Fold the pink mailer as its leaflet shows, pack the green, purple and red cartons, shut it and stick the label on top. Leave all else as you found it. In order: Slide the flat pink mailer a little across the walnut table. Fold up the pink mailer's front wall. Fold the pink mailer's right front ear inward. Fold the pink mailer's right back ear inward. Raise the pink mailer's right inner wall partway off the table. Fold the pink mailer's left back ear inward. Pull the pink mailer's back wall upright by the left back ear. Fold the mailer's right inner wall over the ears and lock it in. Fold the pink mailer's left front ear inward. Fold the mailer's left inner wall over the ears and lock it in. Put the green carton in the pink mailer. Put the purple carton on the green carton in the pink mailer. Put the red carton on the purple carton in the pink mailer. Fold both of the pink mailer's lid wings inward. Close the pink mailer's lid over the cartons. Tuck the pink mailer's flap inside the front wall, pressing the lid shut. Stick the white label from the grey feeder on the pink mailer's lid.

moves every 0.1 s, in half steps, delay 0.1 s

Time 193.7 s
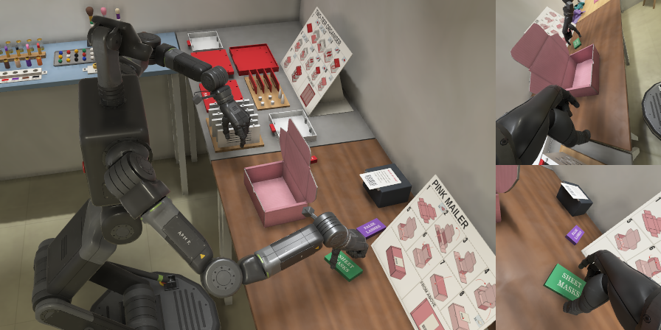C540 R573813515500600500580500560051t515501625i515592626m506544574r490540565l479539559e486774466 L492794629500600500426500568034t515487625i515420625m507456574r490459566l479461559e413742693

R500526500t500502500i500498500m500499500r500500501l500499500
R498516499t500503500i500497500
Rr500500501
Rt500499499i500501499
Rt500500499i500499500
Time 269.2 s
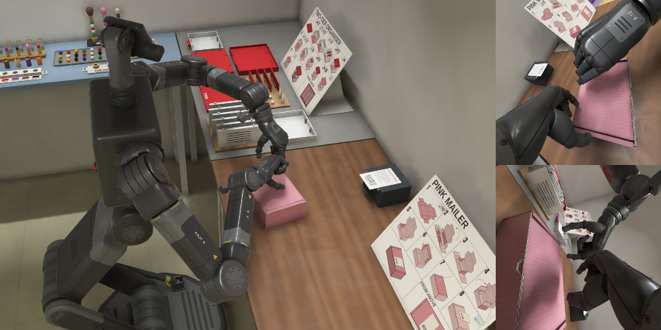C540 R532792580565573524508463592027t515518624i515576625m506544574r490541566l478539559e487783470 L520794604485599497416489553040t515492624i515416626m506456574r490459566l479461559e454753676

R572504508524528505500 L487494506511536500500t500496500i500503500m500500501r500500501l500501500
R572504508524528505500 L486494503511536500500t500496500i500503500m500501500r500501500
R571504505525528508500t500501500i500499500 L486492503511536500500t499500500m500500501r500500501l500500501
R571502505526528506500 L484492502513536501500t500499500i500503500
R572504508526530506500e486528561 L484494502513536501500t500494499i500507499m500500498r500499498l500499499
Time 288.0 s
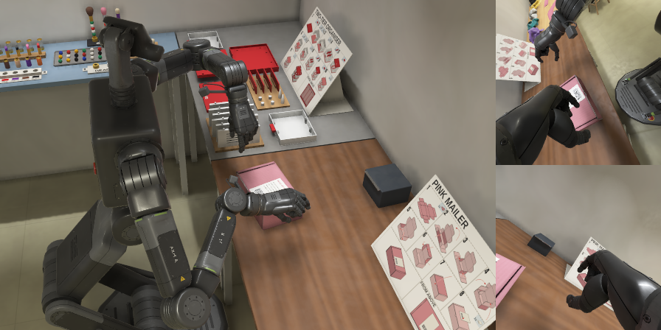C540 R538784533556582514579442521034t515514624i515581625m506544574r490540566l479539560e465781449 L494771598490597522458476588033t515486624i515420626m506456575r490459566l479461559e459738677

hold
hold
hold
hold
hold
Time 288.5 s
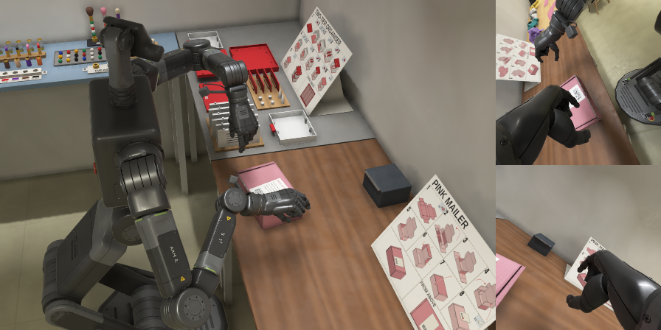C540 R538784533556582514579442521034t515514624i515581625m506544574r490540566l479539560e465781449 L494771598490597522458476588033t515486624i515420626m506456575r490459566l479461559e460738677

done
